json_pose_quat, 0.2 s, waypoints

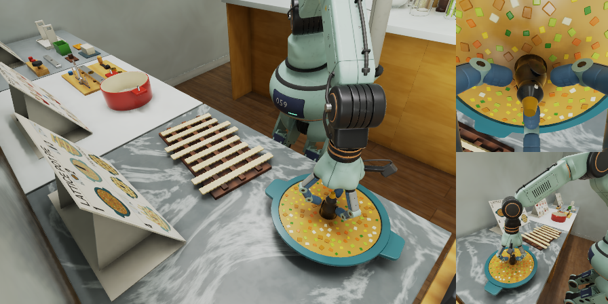R 445 409 82, 0 0 -100, 99 11 0, 41, tips 0 -29 133, 24 14 133, -25 14 133. Base. Camera 872 581 597, -49 -59 -64, -73 68 -7
{"arm": {"position": [0.445, 0.409, 0.082], "rotation": [0.001, 0.666, 0.746, -0.001], "gripper": 0.041, "thumb": [0.000, -0.029, 0.133], "index": [0.024, 0.014, 0.133], "middle": [-0.025, 0.014, 0.133]}, "base": [0.000, 0.000, 0.000]}

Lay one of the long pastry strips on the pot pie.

{"arm": {"position": [0.445, 0.408, 0.082], "rotation": [0.000, 0.666, 0.746, -0.005], "gripper": 0.045, "thumb": [0.000, -0.030, 0.133], "index": [0.026, 0.015, 0.133], "middle": [-0.027, 0.015, 0.133]}}
